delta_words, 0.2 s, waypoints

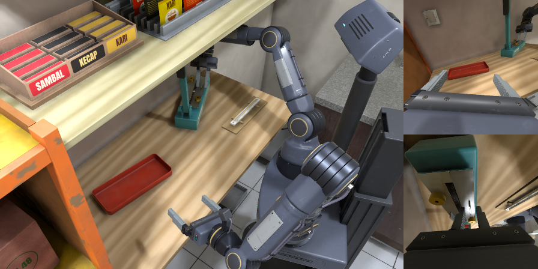R 3 905 1233, -11 82 -56, 98 0 -19, 26. L -33 845 567, -62 13 78, 78 27 57, 110. Base. Camera 998, 0 70 71, 100 0 0

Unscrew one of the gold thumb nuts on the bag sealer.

R down 2 cw 1 L right 0 tipaway 0 B500500500
